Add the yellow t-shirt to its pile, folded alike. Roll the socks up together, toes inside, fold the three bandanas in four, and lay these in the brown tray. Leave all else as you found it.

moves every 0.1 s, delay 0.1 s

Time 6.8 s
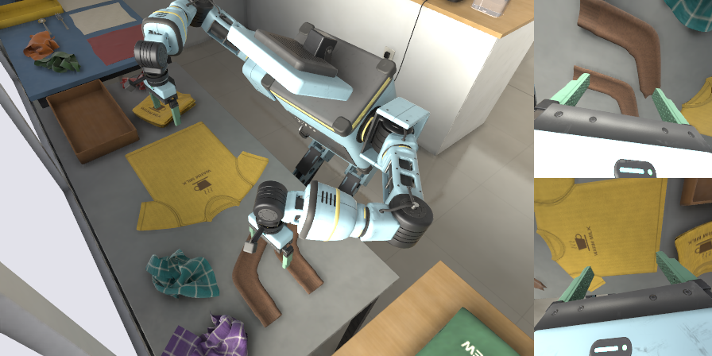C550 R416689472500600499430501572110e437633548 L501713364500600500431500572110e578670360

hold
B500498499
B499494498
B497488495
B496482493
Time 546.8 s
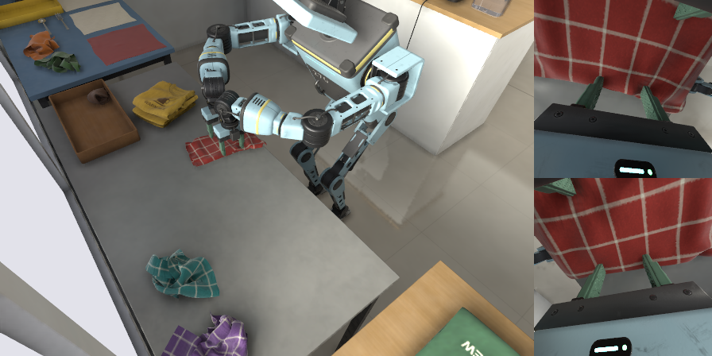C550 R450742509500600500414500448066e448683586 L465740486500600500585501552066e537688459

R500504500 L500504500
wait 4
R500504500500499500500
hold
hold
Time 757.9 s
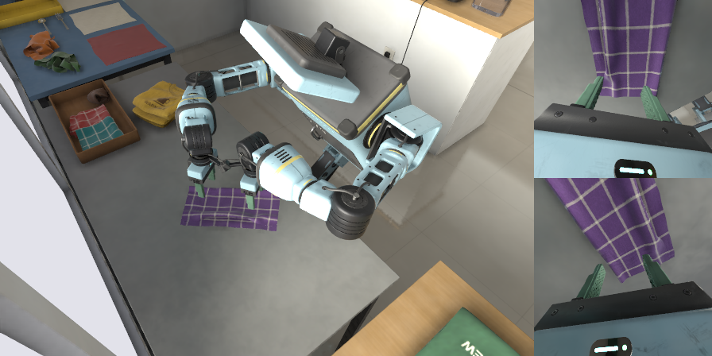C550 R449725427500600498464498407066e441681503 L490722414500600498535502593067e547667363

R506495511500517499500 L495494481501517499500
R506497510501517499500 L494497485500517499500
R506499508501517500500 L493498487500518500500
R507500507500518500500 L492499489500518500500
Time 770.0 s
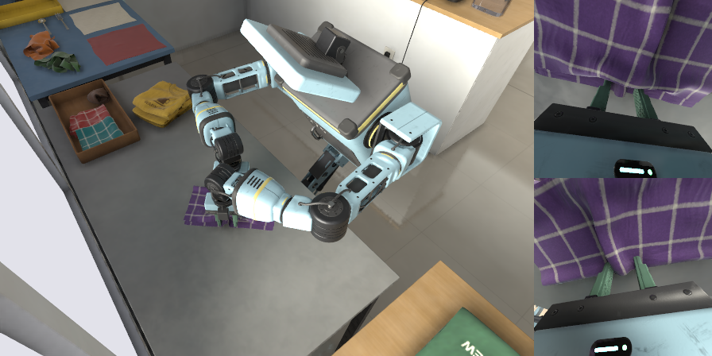C550 R469741434501600499400501504035e440689506 L467740403499600500600501495036e537682369

hold
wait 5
R500504500500500500493 L499504500500500500493
hold
L500504499500500500493
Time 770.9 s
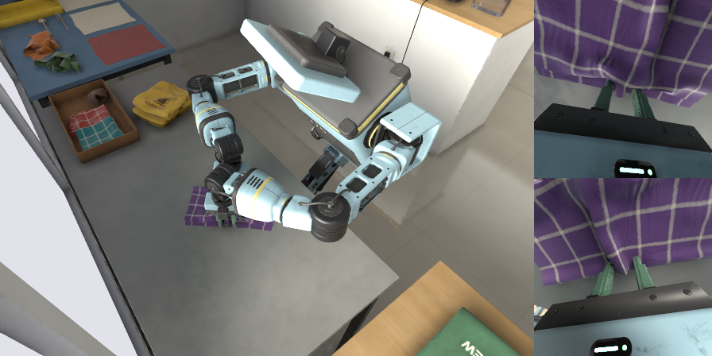C550 R469741434502600500400502505029e440689506 L467740403499600500600501495029e537682369

R499504501501500500497
L500504499501500500497
hold
R499504500500500500493 L500505500500500499493
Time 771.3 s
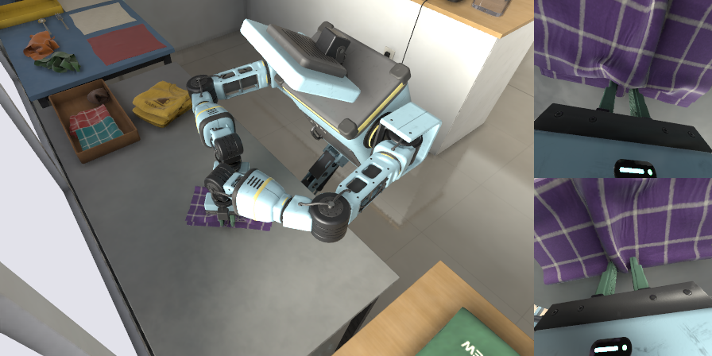C550 R469741434501600500400501505025e440689506 L467740403499600501600501495023e537682369

hold
R499505501501500500496 L500504500500500500497
hold
R500504500501500500497
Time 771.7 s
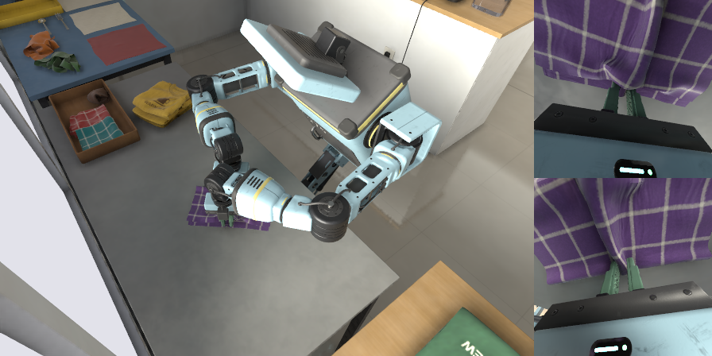C550 R469742434501600500400501505015e440689506 L467740403499600500600501495014e537682369

hold
R499504500500500500495 L500504500500500499495
hold
R499504501500500500497 L500504500500500500500
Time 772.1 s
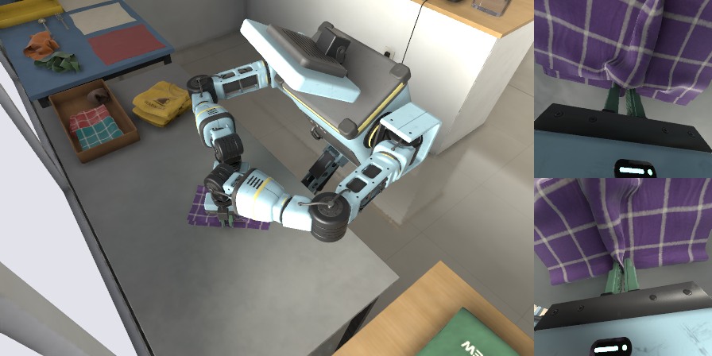C550 R469741434501600500400501504006e440689506 L467740403500600500600500495013e537682370

hold
L500504499500500500495
L500504499500500500504
R499504501501501500497
hold
L500505500
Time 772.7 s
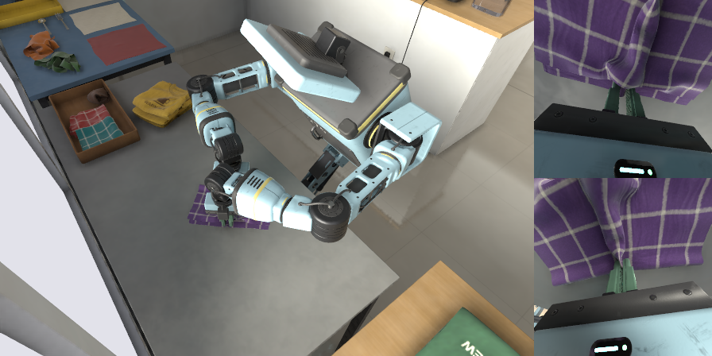C550 R469741434501600499400501505002e440689506 L467740403499600500600501495012e537682369

R499504501501500500504
hold
hold
hold
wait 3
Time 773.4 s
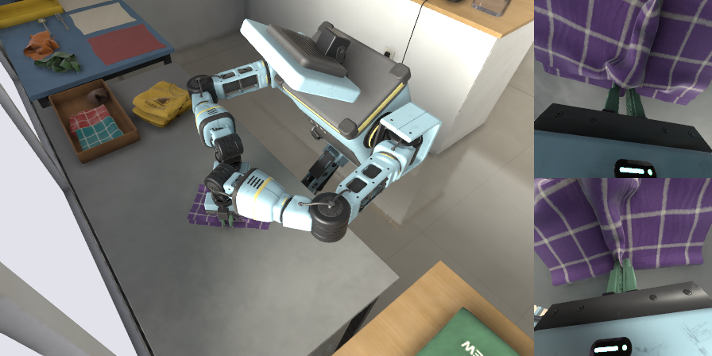C550 R469741434501600500400502505002e440689506 L467740403499600500600501495012e537682369

hold
R499502501 L500502500
R499499501 L500499500
R500493501 L500492500501500499500
R500485500500501501500 L500484500500501499500
R500479500 L500477500
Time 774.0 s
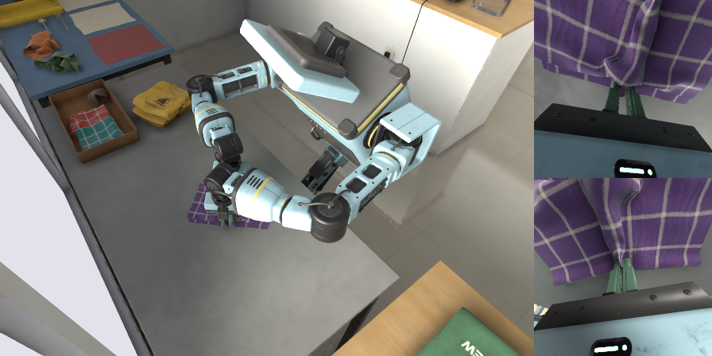C550 R469740435502600500400502505002e440689506 L467739403500600501600500495012e537681369

R500475500500501501500 L500474500500501500500
R500472499501501501500 L499472500
R499471499501500502500 L499471499500499501500
R497471498500498502500 L499470499500498502500e503482499
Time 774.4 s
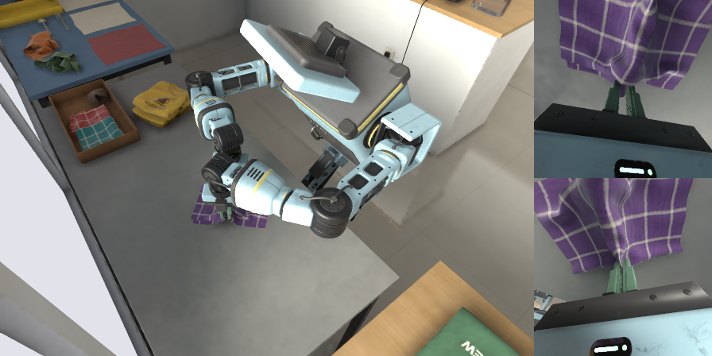C550 R469730434500600500400500506002e440683504 L467728403500600500600500494012e537676370

R496470498500497503500e501478497 L498469497500498502500e503480500
R495470497501498503500e502468498 L497469496501498502500
R495471496501498503500e503468498 L498471496501497502500
R494473496500497503500e504476496 L498473495500497503500
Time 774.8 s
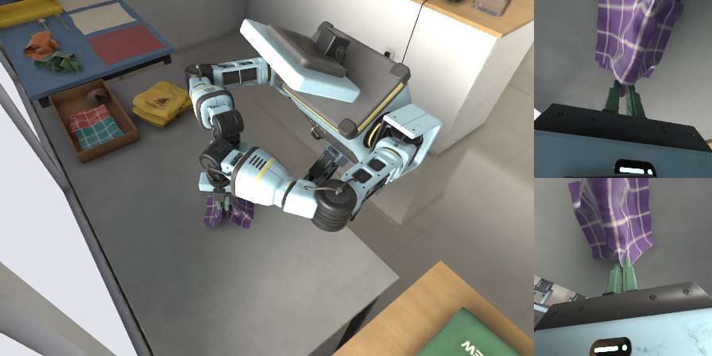C550 R468717433496600501400496503002e441673503 L466715402497600500600503496012e538669370

R493475496500496503500e505478497 L497475494500496503500
R490476493500494504500e505476499 L495476493500494504500
R487478491500492505500e506478497 L494478492499492505500
R484478489499490505500 L492479490498490506500
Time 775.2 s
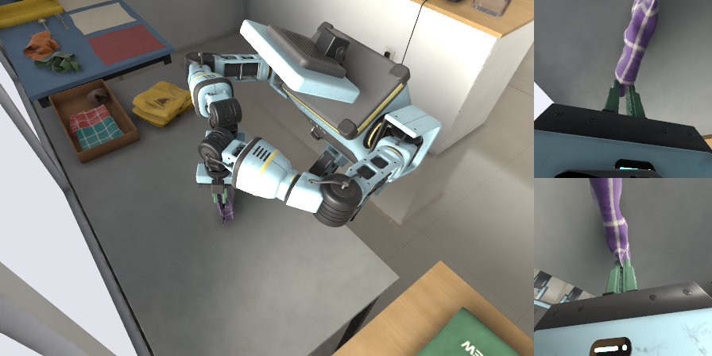C550 R464705431491600500400491497002e443662502 L465704399492600500600508503012e539663369

R481479487499490506500 L491479488499490506500
R478481485499490506500 L490480486499490506500
R477481483499490506500 L489482485499490506500
R477483483499490506500 L488484486499490506500
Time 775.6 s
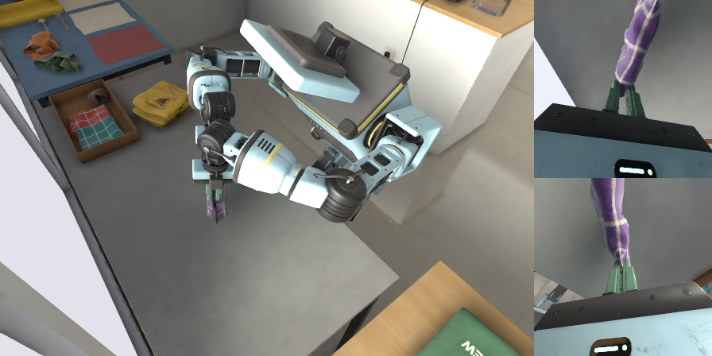C550 R456696425483599497403483482002e445657499 L461694394484599497597517518012e541659370

R476486483499490506500 L488486487499490506500
R476488484499490506500 L487488487498490506500
R477490484498491506500e505492495 L486491487497491506500
R477491483497491506500 L486492487497491506500
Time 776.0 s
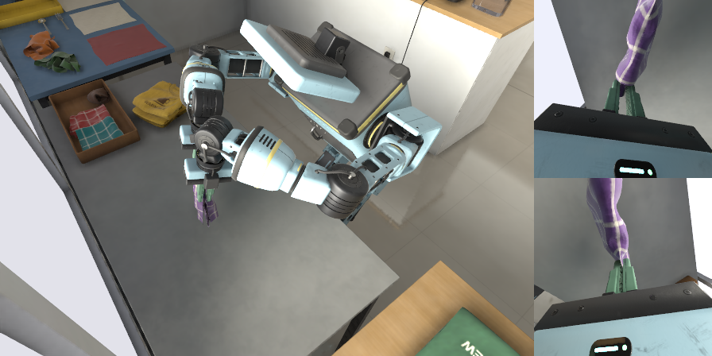C550 R446690418476597492409475468002e448654496 L456688388476597492591526532012e540656371

R477492482497491507500 L486492486497491506500
R477492482497490506500 L485492486497491506500
R476493482496490506500 L485493486497491506500
R476494481496491506500 L484494486497491506500
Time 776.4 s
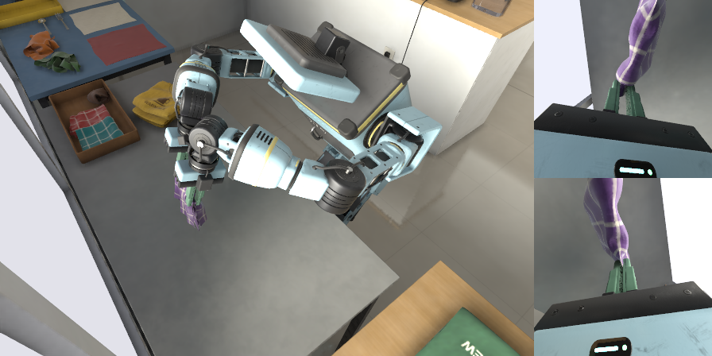C550 R436686410469594484417465457002e450653493 L450685382469594484584535542012e539655373

R477495481497492506500 L484495487496491506500e495494508
R480496484498493505500 L486497489497493505500
R484498488498494504500 L489498491498495504500
R489499491498496503500 L493500493499496502500
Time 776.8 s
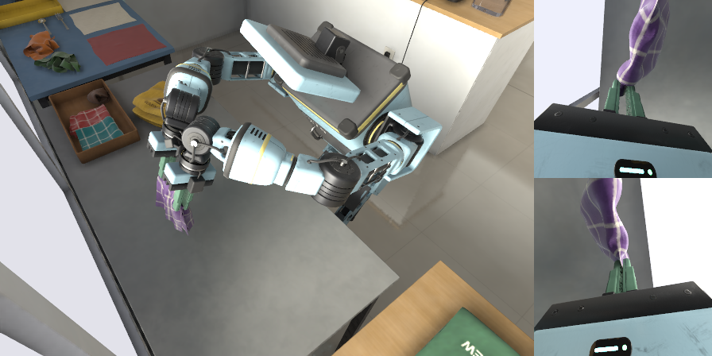C550 R426684402464590476425457449002e451653490 L443682377464590475574544550012e536653376

R493500495499498502500 L495500496499497502500
R497500498499499501500
hold
hold
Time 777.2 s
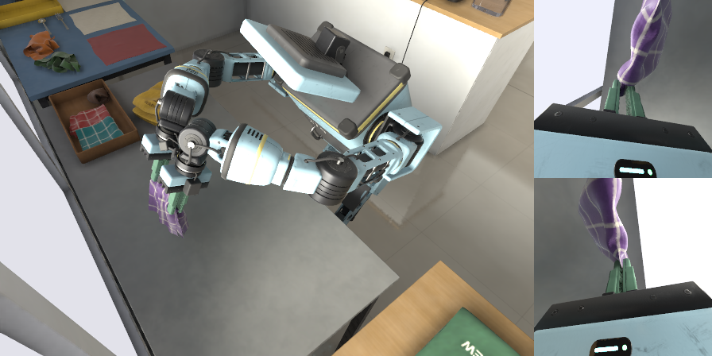C550 R423684400462588473429453447002e452654489 L441682375463588472571547553012e535654377

hold
hold
hold
hold
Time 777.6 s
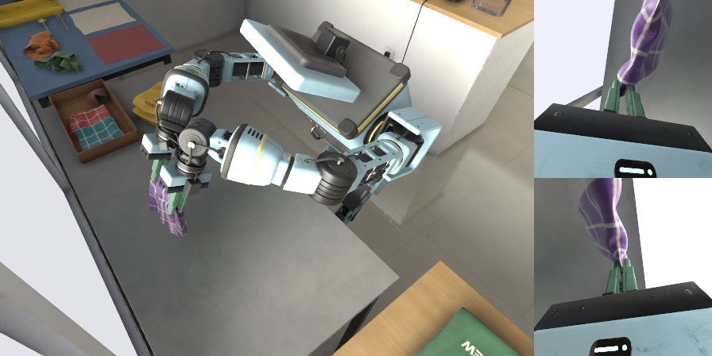C550 R423684400462588472429453447002e452654489 L441682375462588472571547553012e535654377

hold
hold
hold
hold
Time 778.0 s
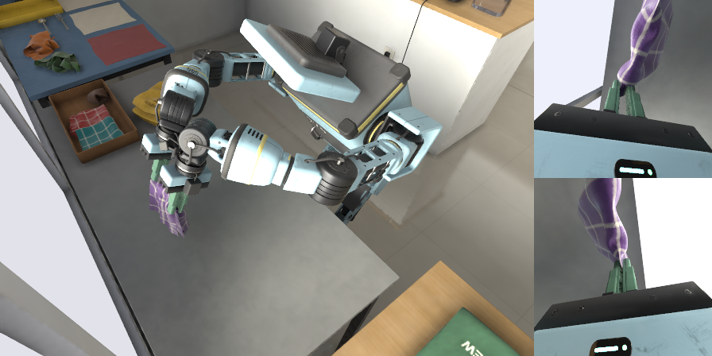C550 R423684400462588472429453447002e452654489 L441682375463589472571547553012e535654377

hold
hold
hold
hold
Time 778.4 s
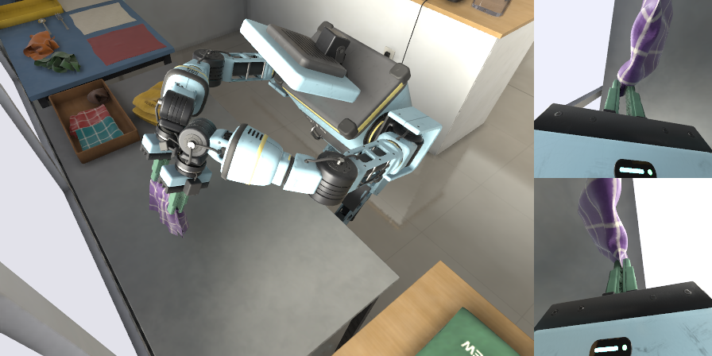C550 R423684400462588472429453447002e452654489 L441682375463589472571547553012e535654377

B500498500
B500495500
B500493500
B500490500
B500488500
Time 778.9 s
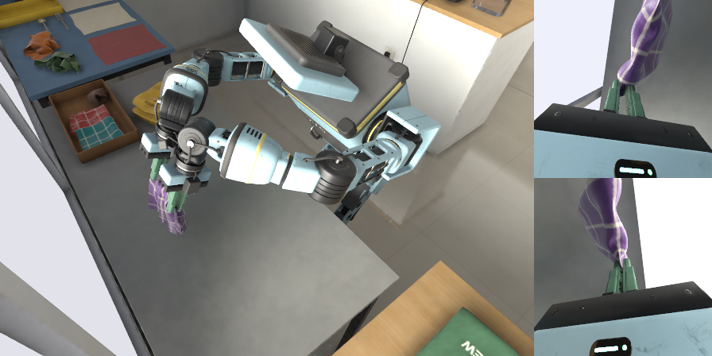C550 R422684401462588473429453447002e451654490 L440682376462589472571547553012e534654378

B500486501
B500484501
B500482501
B500479500
